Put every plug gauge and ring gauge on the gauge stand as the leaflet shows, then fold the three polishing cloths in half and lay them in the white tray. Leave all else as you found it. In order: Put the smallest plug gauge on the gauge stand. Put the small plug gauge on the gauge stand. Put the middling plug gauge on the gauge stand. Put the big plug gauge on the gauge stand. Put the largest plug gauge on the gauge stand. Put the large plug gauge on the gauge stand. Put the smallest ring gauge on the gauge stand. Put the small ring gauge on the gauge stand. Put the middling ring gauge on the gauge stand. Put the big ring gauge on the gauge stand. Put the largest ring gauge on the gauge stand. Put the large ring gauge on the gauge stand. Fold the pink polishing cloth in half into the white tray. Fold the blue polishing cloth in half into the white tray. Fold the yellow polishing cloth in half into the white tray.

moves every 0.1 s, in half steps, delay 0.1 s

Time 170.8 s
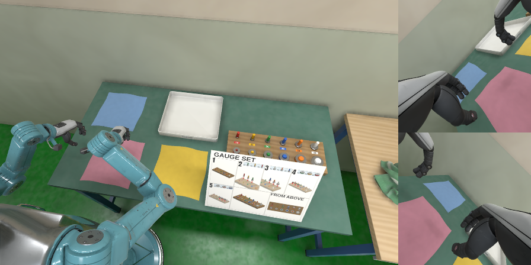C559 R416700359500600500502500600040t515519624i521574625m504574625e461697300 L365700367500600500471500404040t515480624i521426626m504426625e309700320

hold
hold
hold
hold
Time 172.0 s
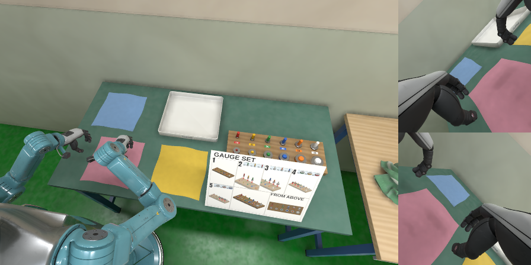C559 R415720358500600499505501600040t515519624i521574625m504574625e461705289 L364720366500600500471500404040t515480624i521426626m504426625e303708309

R495584492502504499500 L493586497
R494570494 L494570499
R495556496500502500500 L496554498
R498540497 L497540499
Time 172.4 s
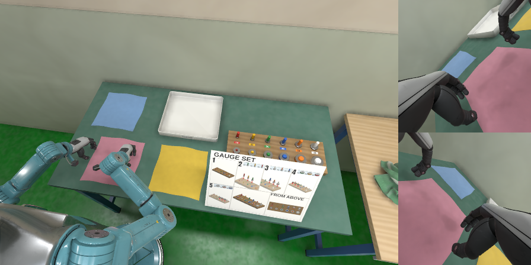C559 R414735356501600500507500600040t515519624i521574625m504574625e460709282 L362735366500600500472500404040t515480624i521426626m504426625e300711302

R499532498 L498532501
R500528500 L500528500
R500526500 L500528500
R500526500 L500526500
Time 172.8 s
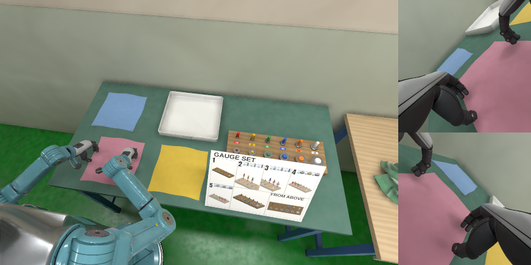C559 R413741356500600500507500600040t515519624i521574625m504574625e460710279 L362742366500600500472500404040t515480624i521426626m504426625e299712299

R500526500 L500524500
R500520500 L500520500
R500514500 L500514500
L499512498
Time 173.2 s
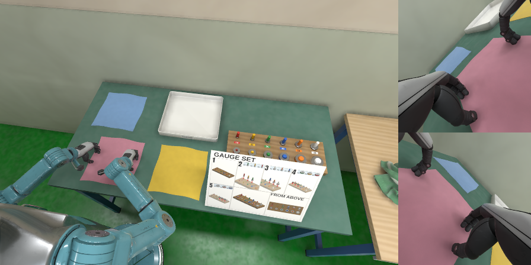C559 R413745356500600500507500600040t515519624i521574625m504574625e460710278 L362745366500600501472501404040t515481624i521426625m504426625e299712298

Rt500500501
hold
Ri500500501 Lt501500500
Rt500502500i500498500m500499500 Lt501498500i500501500m500501500
R502510499t501509499i500495500m500498500 L499510498t501493499i500505499
R502508499t501519496i500489498m500494499 L499508498t501485497i500510498m500504499
